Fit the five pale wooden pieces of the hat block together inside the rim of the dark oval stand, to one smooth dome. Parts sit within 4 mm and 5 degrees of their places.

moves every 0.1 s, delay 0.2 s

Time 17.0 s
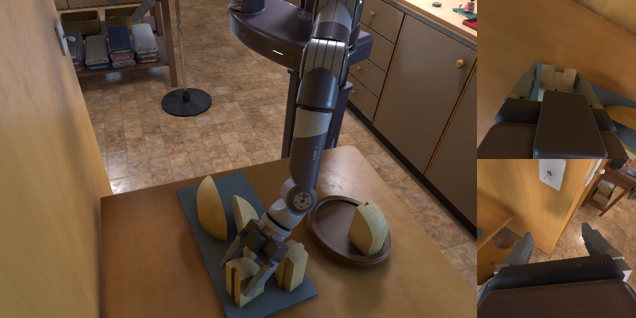C541 R408603548437555446424468556094e477511575 L500683360444572459442500581076e545584421

hold
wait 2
L500488501
L500474501
L500454500
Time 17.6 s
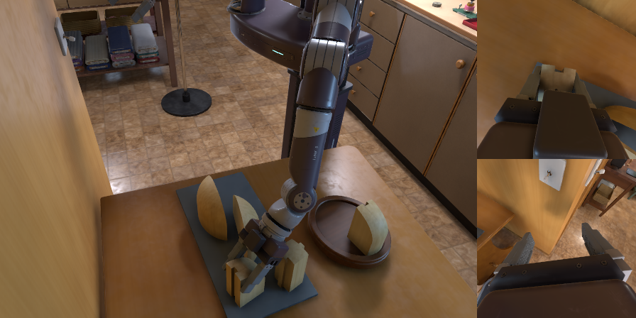C541 R408603548437555446424468556094e477511575 L500682360444572460442500581057e545583421

L501441501
L503434503500499500500
L507437506500496500500
L520454515500488501500
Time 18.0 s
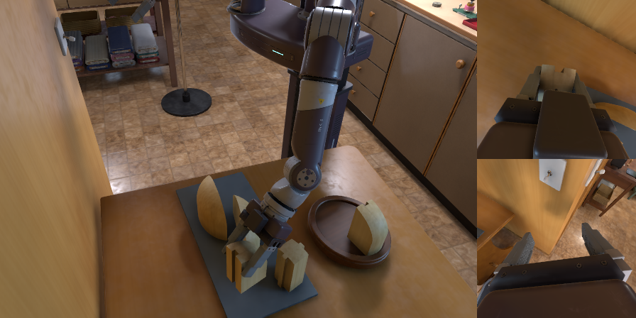C541 R408603548437555446424468556094e477511575 L500661360444572459441500581057e546563424

L534474525500480501500
L545492532500474501500
L549501535500472500500
L550505536501471500500
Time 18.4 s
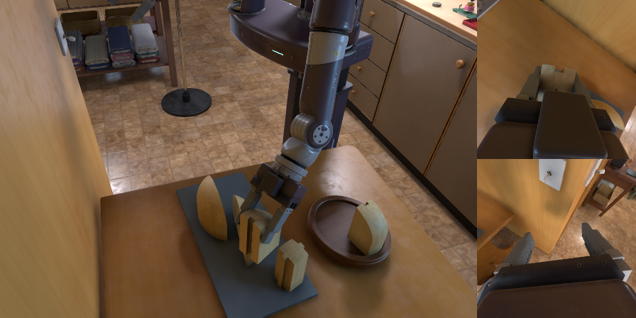C541 R408603548437555446424468556094e477511575 L510648367453571448426500567057e548549431

Re499500500 L551506536501470499500e505494527
L551506536500470499500
L552506537500470499500
L552506538500470499500
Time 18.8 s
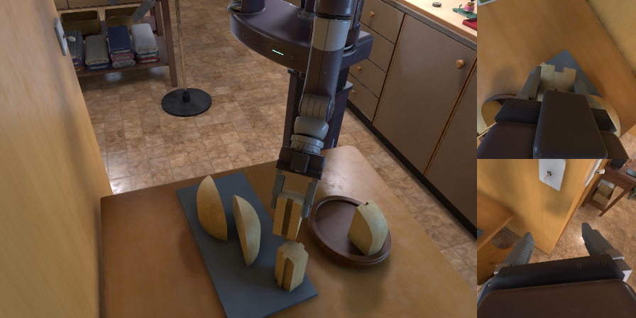C541 R408603548437555446424468556094e477510575 L533651383481572433404499527057e552544445

L552506538500470500500
L552506538500470500500
L552506538500470499500
L549512538500471499500
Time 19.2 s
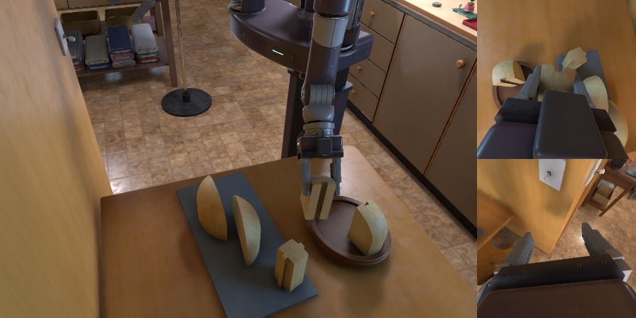C541 R408603548437555446424468556094e477510575 L554653399510572431401499485057e552543449

L544519535500474500500
L531529525500482500500
L517535513501490500500
L507531506
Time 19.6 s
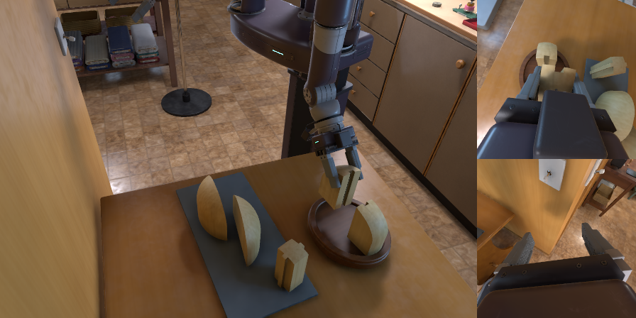C541 R408603549437555446424468556094e477510575 L571661412533572438412499453057e552551447

L502519502500499500500
L500508501
hold
hold
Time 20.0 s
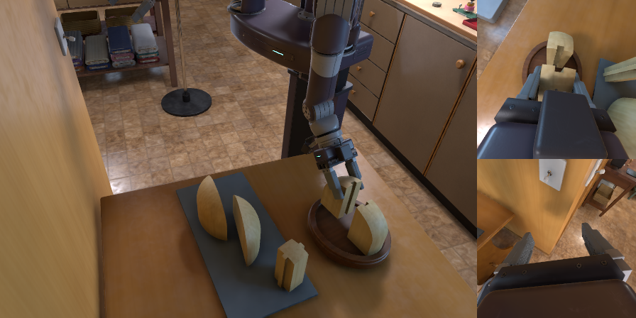C541 R408603548437555446424468556094e477510575 L573671413535572440414500449057e551560444

hold
L501505500501500500500
L501512500501499500500
L500513501501499500500
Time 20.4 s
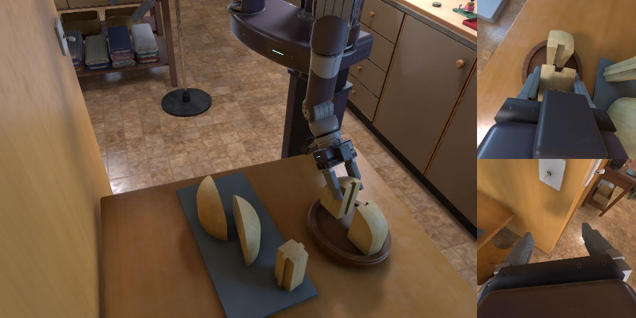C541 R408603548437555446424468556094e477510575 L573672413535572440414500450057e552561443

L500509502
L500505502
L499503503
L499502503
